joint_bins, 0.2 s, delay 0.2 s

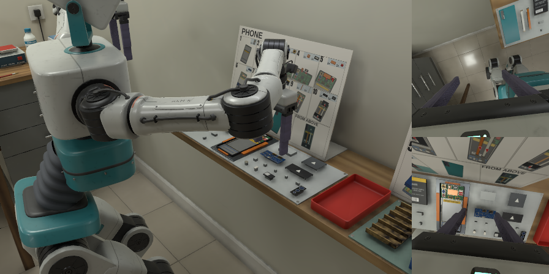R joints 101 49 -93 98 -82 94 -141, 477 -249 42, 1 0 -100, 17 -99 0, 86. L joints 150 69 -97 127 -41 114 -113, 235 281 218, 0 0 -100, 0 -100 0, 128. Torso joints 211. Base. Camera -87 -1009 569, 38 79 -47, 89 -45 -4

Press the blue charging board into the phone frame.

126 128 127 128 126 126 127 172 128 128 128 128 128 128 128 255 128 128 128 128
